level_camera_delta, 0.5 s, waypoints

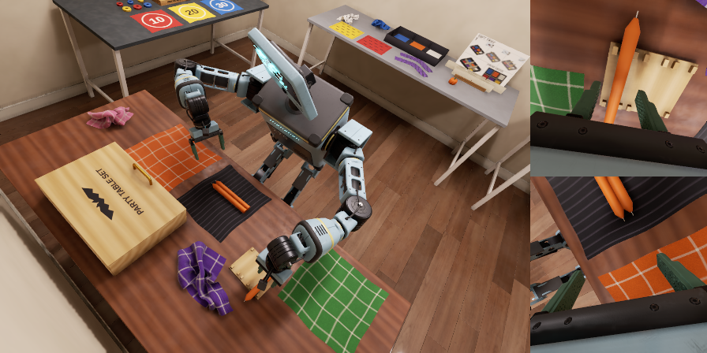R -68 905 846, 29 93 -24, -84 12 -54, 110. L 188 949 342, -1 100 0, -72 -1 70, 54. Base. Camera 1005, 15 76 63, 98 -19 0

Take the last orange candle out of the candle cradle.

R500500500 L501522500499500500489
